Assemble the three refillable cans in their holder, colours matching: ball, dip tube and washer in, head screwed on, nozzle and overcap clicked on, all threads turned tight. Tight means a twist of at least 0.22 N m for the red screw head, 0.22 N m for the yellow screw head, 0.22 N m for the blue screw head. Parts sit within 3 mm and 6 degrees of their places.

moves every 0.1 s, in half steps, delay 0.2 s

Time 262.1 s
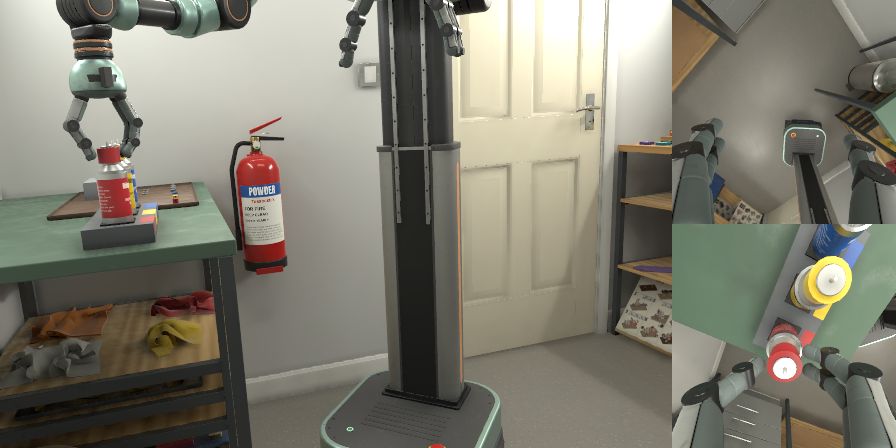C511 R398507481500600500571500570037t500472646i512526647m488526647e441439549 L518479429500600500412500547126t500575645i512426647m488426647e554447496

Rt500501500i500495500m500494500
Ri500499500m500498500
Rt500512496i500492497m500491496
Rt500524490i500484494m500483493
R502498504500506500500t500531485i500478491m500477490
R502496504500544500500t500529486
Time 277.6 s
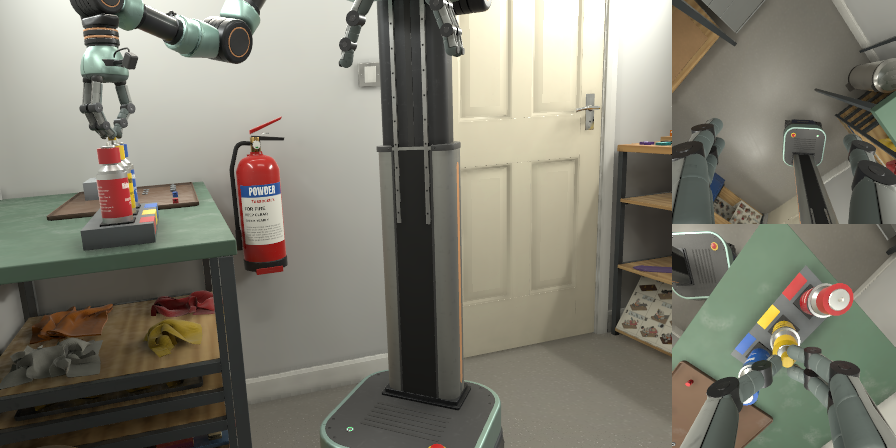C511 R393499504498600495453495412004t500490646i512512648m488511647e437454572 L518480429500600500412500547126t500575645i512426647m488426647e554447496

R502500506487500507500
hold
hold
hold
Rt500499500i500501500m500501500
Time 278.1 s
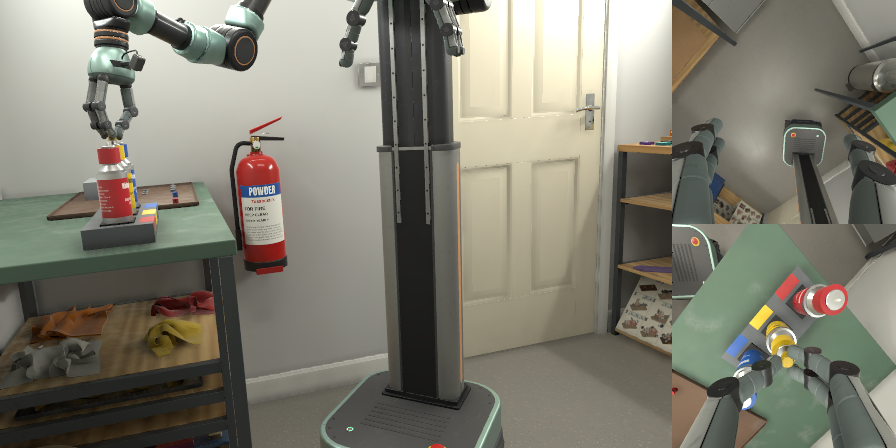C511 R393499504493599487454486413004t500490646i512511648m488510647e438457578 L518479429500600500412500547126t500575645i512426647m488426647e554447496

R502498504498500500500t500499500
R502498504t500501500
Rt500501500i500501500m500501500
hold
Ri500501500m500501500
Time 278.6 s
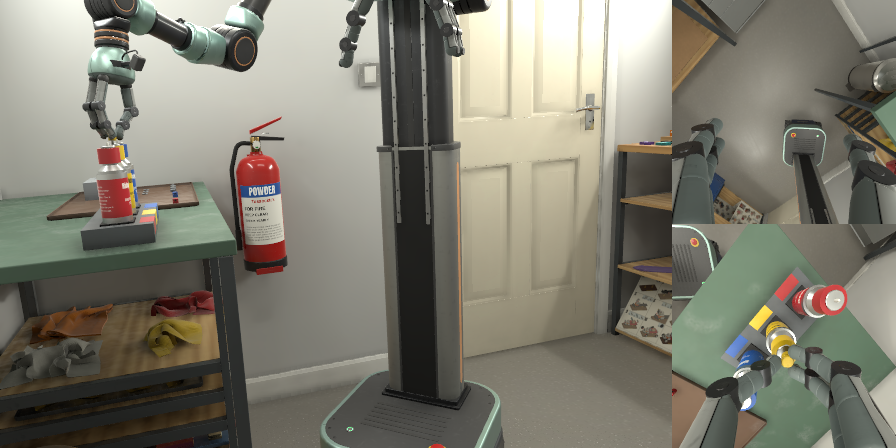C511 R393499504493599486454485413006t500489646i512513648m488512647e438457579 L518479429500600500412500547126t500575645i512426647m488426647e554447496

hold
hold
hold
hold
hold
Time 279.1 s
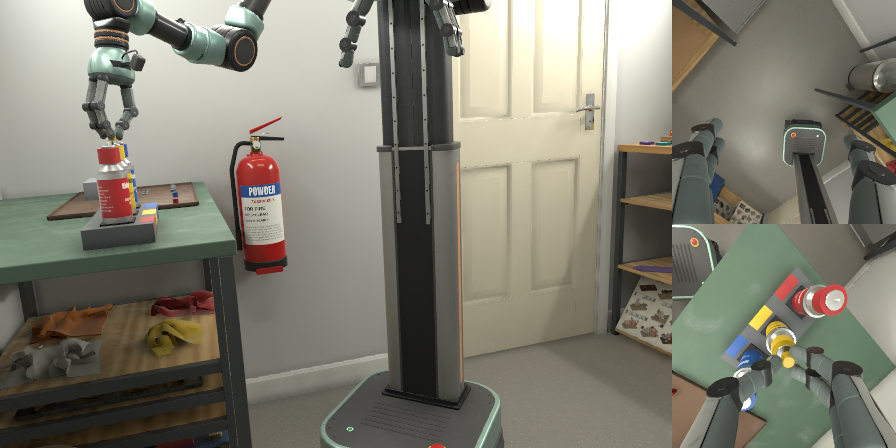C511 R393499504493599486454485413007t500490646i512514648m488513647e438457579 L518479429500600500412500547126t500575645i512426647m488426647e554447496

R500500502i500501500m500501500
hold
hold
R502498502m500501500
hold
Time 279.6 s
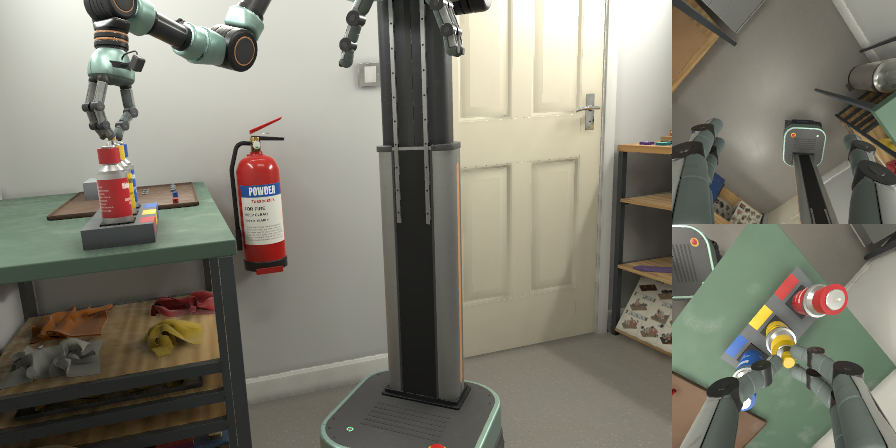C511 R393500504494599486454485413007t500490646i512515648m488513647e438457579 L518479429500600500412500547126t500575645i512426647m488426647e554447496

Rm500501500
Rm500501500
Rm500501500
R504498502m500501500
hold
